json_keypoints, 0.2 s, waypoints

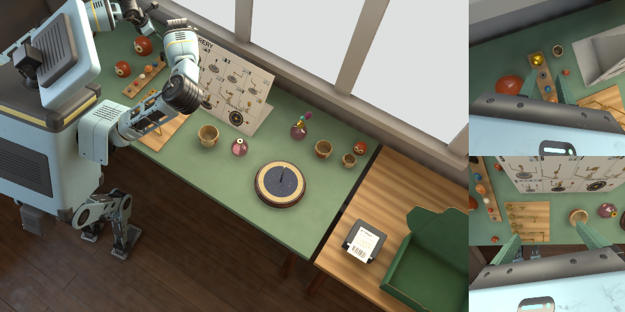R 447 -340 302, -1 0 -100, 0 -100 0, 110. L 669 -105 169, 32 -32 -89, -71 -71 0, 37. Base. Camera -499 -906 1635, 44 16 -88, 37 -93 2
{"right": {"points": [448.8, -339.6, 421.5, 447.3, -274.5, 301.6, 447.1, -404.5, 301.5]}, "left": {"points": [631.3, -66.7, 276.3, 649.0, -125.3, 169.1, 689.4, -84.7, 168.9]}, "base": [0.0, 0.0, 0.000]}

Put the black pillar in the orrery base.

{"right": {"points": [448.7, -339.5, 421.6, 447.3, -274.4, 301.7, 447.1, -404.4, 301.6]}, "left": {"points": [632.1, -66.1, 225.7, 651.4, -125.0, 119.1, 691.1, -83.7, 118.8]}}
